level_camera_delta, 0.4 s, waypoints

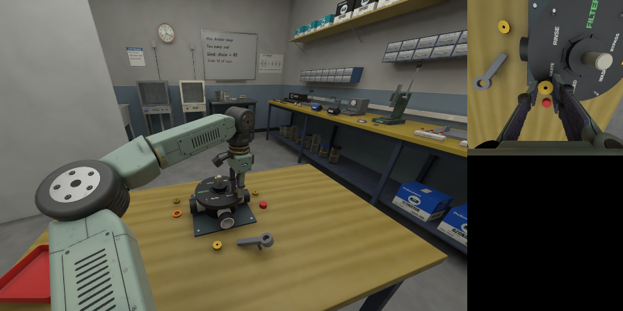R 17 352 465, 0 100 0, -37 0 93, 24. Base. Camera 469, 0 43 90, 100 0 0

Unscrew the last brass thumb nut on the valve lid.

R500500500500510500511 B500500500
